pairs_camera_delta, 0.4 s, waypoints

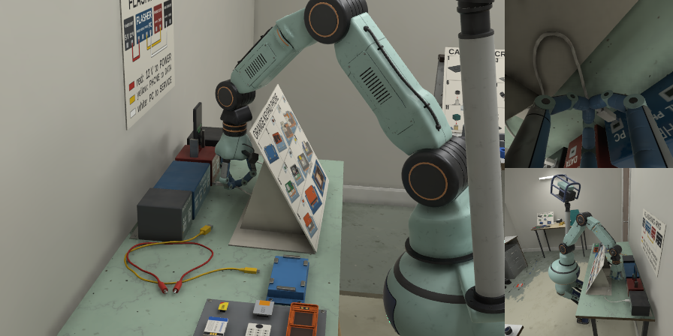R -49 47 1674, -3 90 43, -100 -1 -6, 0, tips 0 -7 133, 9 3 133, -5 3 132. Base. Camera 1472, 2 -93 -36

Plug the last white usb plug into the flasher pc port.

position x=-2 y=-3 z=+2 rotation rx=+10.1 ry=+3.7 rz=-2.4 thumb thumb_x=+0 thumb_y=+8 thumb_z=-6 index index_x=-12 index_y=-6 index_z=-9 middle middle_x=+10 middle_y=-5 middle_z=-8 | base forward=+0 left=+0 turn_left=+0.0
